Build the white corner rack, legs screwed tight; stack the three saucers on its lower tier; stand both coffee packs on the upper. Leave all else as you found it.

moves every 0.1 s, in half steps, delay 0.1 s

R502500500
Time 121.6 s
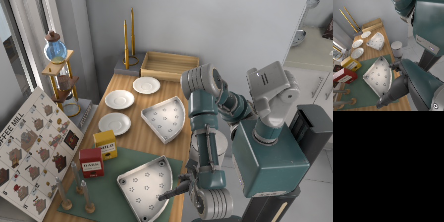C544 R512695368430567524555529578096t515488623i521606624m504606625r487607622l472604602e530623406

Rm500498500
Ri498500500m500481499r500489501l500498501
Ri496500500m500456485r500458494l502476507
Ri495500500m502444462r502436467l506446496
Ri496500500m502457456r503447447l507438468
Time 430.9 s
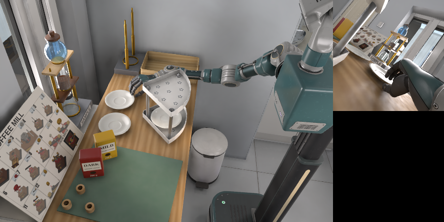C544 R471743533436571469436429469017t515530624i521562625m504562625r487563621l472565609e591708533

R502510499
R503510497
R503496497
R501494496t499496501
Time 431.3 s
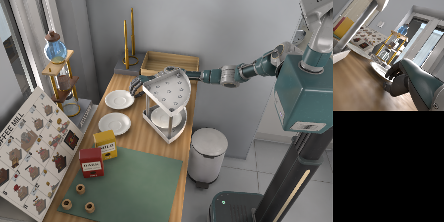C544 R471744534436570469436429470013t515535623i521562625m504562625r487563621l472565609e591708532

Rt500495501
Rt500498501
hold
Rt500498501
R501498496t500497500
R495498495
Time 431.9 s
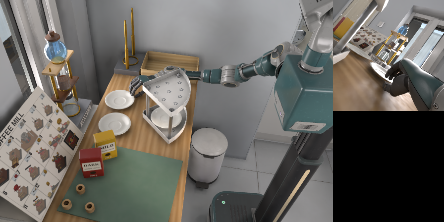C544 R471744534436571469436429469015t515532624i521562625m504562625r487563621l472565609e591708533

R488498491
R483498487t500497501
R483498487
R483500487
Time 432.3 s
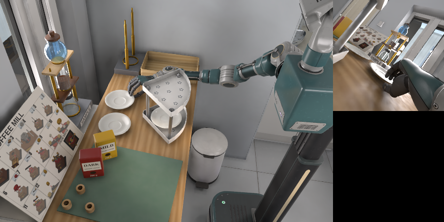C544 R468744532436571469436429469016t515531624i521562625m504562625r487563621l472565609e587707531

R482500489
R485500488
R486500488
R492500492
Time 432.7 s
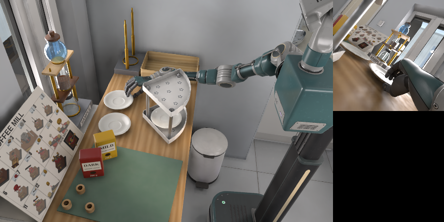C544 R465744531436571470436429469016t515531624i521562625m504562625r487563621l472565609e584706530

R495500495
Rt500496501
Rt499496501
hold
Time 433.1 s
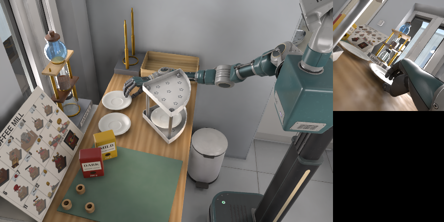C544 R464744530436571470436429469016t515531624i521562625m504562625r487563621l472565609e583706529

hold
Rt500499500i500496500m500496500r500496500l500495500
Rt500500499m500495500r500495500l500494500
Rt500501500i500495500m500495500r500495500
Rt500499500i500495500m500495500r500495500l500494500
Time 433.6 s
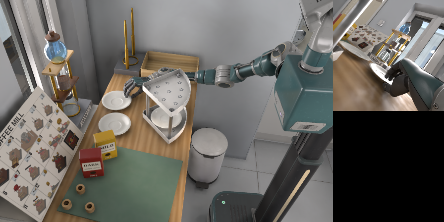C544 R464744530436571470436429469012t515532624i521559625m504559625r487559622l472561609e582706529

Rt500498501i500495500m500495500r500495500l500494500
Ri500495500m500495500r500495500l500494500
Rt500499500i500496500m500497500r500494500l501496500
Rt501508498i500497498m500499499r500495500l501497500
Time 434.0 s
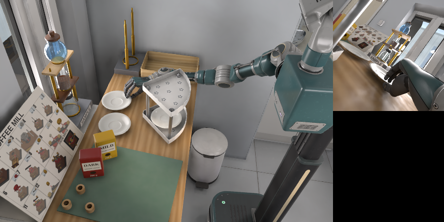C544 R464744530436571469436429469006t515532624i521553626m504553626r487554622l472554609e583706529

Rt502521492i499491495m500496497
Rt504534484i499485491m501493495r501495498
R502486500t505536481i499483491m501492495r502493497
R504464507500500502500i499481491m501491496r502492496l500499500
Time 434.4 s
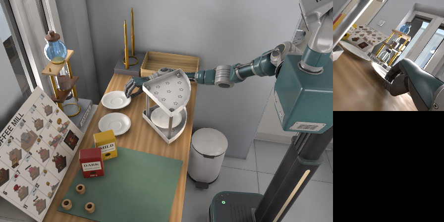C544 R464744530436571470437429469000t516538623i520551624m505551624r487552622l473552610e583706529

R509442515499500504500t504534482m500491496l500498500
R514428516496500507500i498479489
R521422516493500513500i498478488r501495498
R532418521491500518500
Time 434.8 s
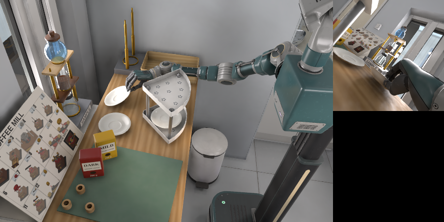C544 R466731533433567468440425471000t518540622i521553625m505550624r488549621l473550610e588705535

R547420533492500523500t502530483i498476487
R570430549497502520500
R586438559500504515500t501529484i498474486e578504532
R594438561504506509500
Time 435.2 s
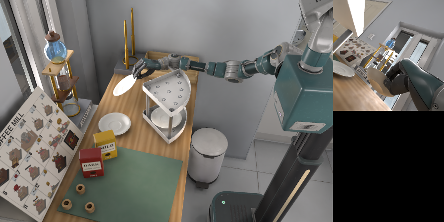C544 R475718541425558466449418474000t518542622i520554625m505550624r488549621l473550609e597706539

R594434551504506507500
R593426538504508507500
R593420530504510507500t500528485m500491495r500496498
R593418524504512507500
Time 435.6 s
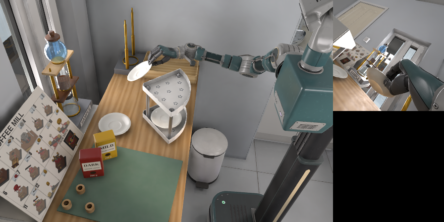C544 R494704551421555472451417474000t518542622i520554625m505550624r488548621l473550609e617703547

R594416522504514507500e596478512
R594416522504516507500
R594418522504516507500
R588422518507516506500
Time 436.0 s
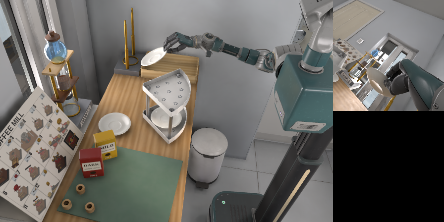C544 R512688556416552482453415476000t518541622i520554625m503550624r488548621l473550609e638698551

R581426512507514506500t499528485i498473485
R570434508505512505500
R555448504503510503500
R529472501
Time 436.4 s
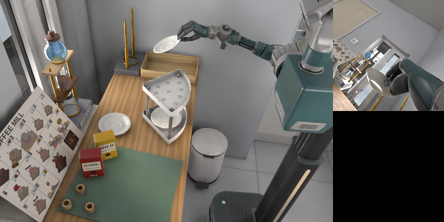C544 R528673559413549493453415477000t517541622i521554625m503550624r488548621l473550609e657690550

R509490498
hold
R498500500500500502500t498527486m502491494
R500498498
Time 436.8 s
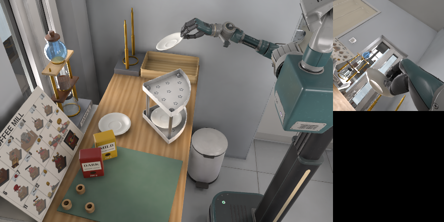C544 R529672559413550493453415478000t517541622i521554625m503550624r488548621l473550609e658689550

hold
B500504500
B500513500
B499524500
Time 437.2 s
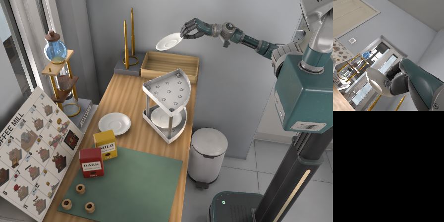C544 R529672559413549493453414478000t518541622i521553625m507550624r488548621l473550609e657689550

B499536500
B498546501
B498555501
B498562501
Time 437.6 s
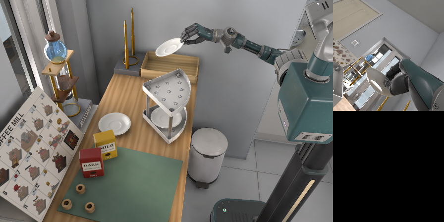C544 R528671540413549493453414477000t518541622i521553625m507550624r488548621l473550609e657689531

B498567500
B498571500
Rt497527486i497473484r501497499 B498572501
B498572501
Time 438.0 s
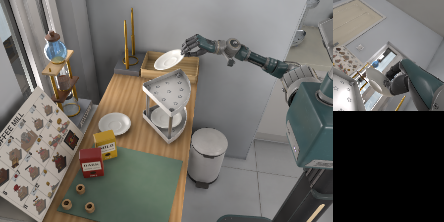C544 R527671512413549493453414477000t518541622i521553625m507550624r488548621l473550609e656689503

B498570501
B498567501
B498562501
B498555500
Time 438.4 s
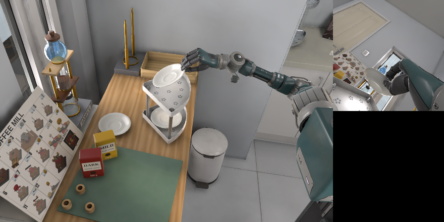C544 R526671487413549493453414477000t518541622i521553625m507550624r488549622l473550609e655689482

B499546500
B499536500
Rt496527487i497473484r501495498 B499526501
B500515500
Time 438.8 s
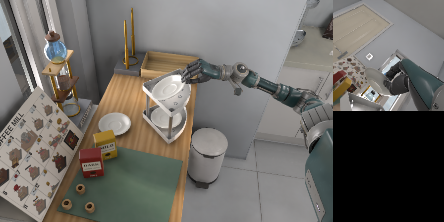C544 R526671468413549493453414477000t518541622i521553625m507550624r488549622l473550609e654690460

hold
hold
hold
hold
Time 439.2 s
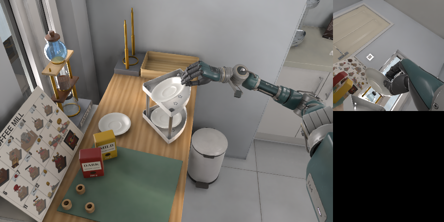C544 R525672468413549493453414478000t517540623i521553625m507550624r488548622l473550609e654690458

hold
hold
hold
hold
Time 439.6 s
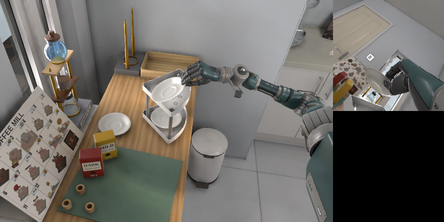C544 R525671467413549493453414477000t517540623i521553625m507550624r488548622l473550609e654689459

R531504500500500502500
R564508502499498504500
R594512503501498504500
R608510505503498505500
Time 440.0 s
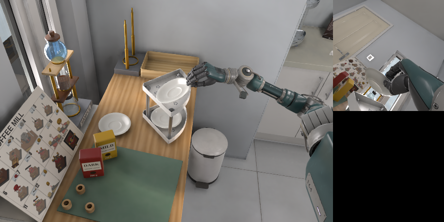C544 R536673468413548492455414477000t517540623i521553625m507550624r488548622l473550609e661694452

R616514505503500505500
R621516502505502505500
R621522502505504505500t496527486i497472483m498489493
R617530503505504505500e540534409
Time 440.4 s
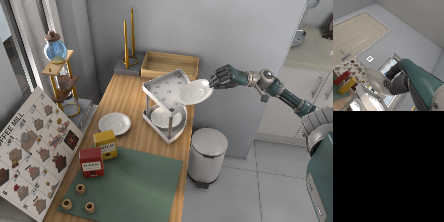C544 R559676470411545495458413475000t517540623i521553625m507550624r488549622l473550609e674700434

R598550511503506505500e523534419
R574572519503508503500m500491494e505534433
R538594528501510502500e487536453
R510608535501510502500e470540472
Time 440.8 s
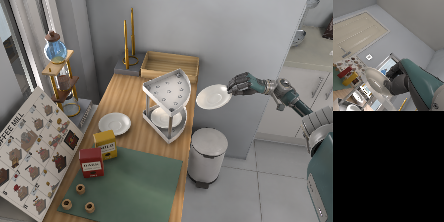C544 R575689474409542501459412476000t517540622i521553625m502549624r488548622l473550609e676707420

R488614538502512500500m503493496e456542487
R478610538502512500500e450542493
R471598532502512500500e449538499
R468586527502510500500m501491494
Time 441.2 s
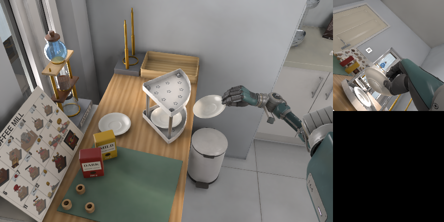C544 R572709481409541508458412478000t517540622i521553625m505550624r488549622l473550609e670714417

R470568519502508500500
R476552513502506500500
R486528505
R496510501
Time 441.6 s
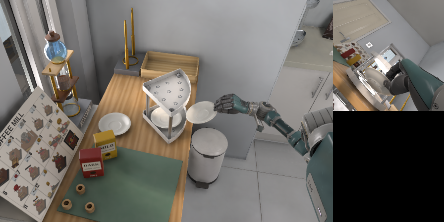C544 R567722485409540513458412479000t517540622i521553625m506550624r488549622l473550609e661719417

hold
hold
hold
hold
hold
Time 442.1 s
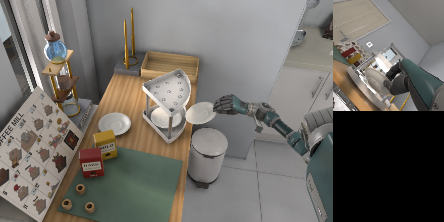C544 R567722486410541513457412479000t517540622i521553625m506550624r488549622l473550609e660719417

R498498500
hold
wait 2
R470498503502502500500
R438500507
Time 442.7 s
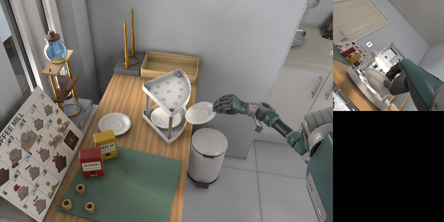C544 R565722486410541514457412479000t517540622i521552625m506550624r488549622l473550609e660720418

R415502511500502500500
R410504512500502500500e439514530
R413504511
R418504508500502500500
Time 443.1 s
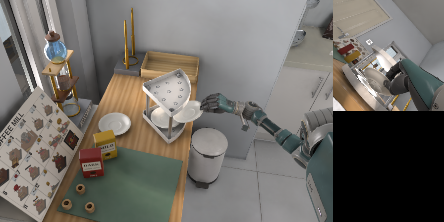C544 R548723489410541515457412479000t517540622i521553625m506550624r488549622l473550609e648722424

R428504508500502500500
R436504508
R443504506
R449506506
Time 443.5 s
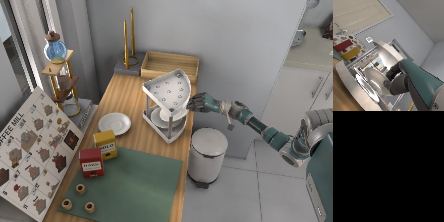C544 R535724491410541515457412479000t517540622i521552625m506550624r488549622l473550609e641723428

R455510505
R462516503
R473522499
R484524500498502500500
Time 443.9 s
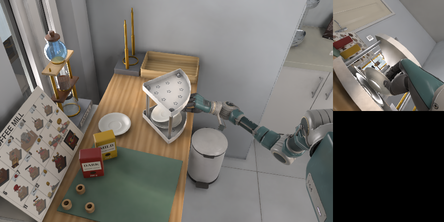C544 R526728492410541515457412479000t517540622i521552625m506550624r488549622l473550609e633723430

R496518499491504494500
R502510499483506485500e517494506
R505506497481508479500e534488513
R507506498479510478500
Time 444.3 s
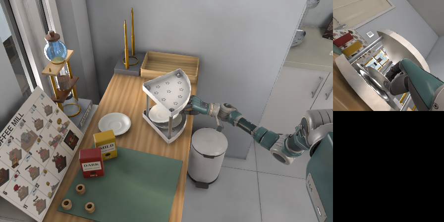C544 R525731492413548515450414487000t517539623i521551624m506549624r488548622l473550609e632723431

R509508498479510478500i497475485
R507510498479510478500
R505510497483508479500
R505510497486508484500t498531485i497477486m499493496
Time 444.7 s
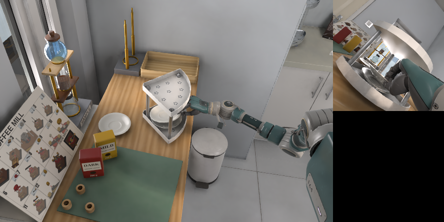C544 R526734492423563512437423503000t516537623i521549624m506549623r488549622l473550609e641718435

R504508499490506489500
R502506499494504492500
Rt499533483i498479487m499495497
hold
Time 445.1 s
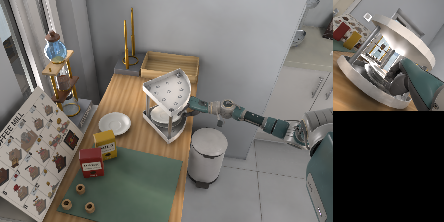C544 R527736492429569511431428510000t515536624i521548623m505548623r488549622l473550609e646713441

hold
R499498498t499518494i499489495m501497499r500497499
R498496500t501500500i501500500m501499500r500499500
R498494500t500499500i501501500m501501500r500501500l500501500
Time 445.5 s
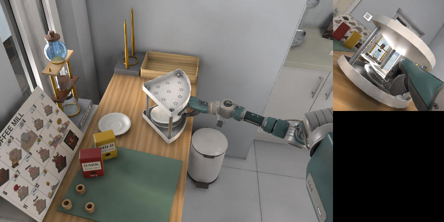C544 R527736492429569511431428510000t515536624i519549623m504549623r488549622l473550609e646713441

R498492500t501499500i502502500m500502500r500502500l500502500
R503492497t500500499i501503500m500503500r500503500l500503500
R507492496t500499499i500503500m500503500r500503500l500504500
R516492494t500496499i500509501m500510501r501507500l500507500
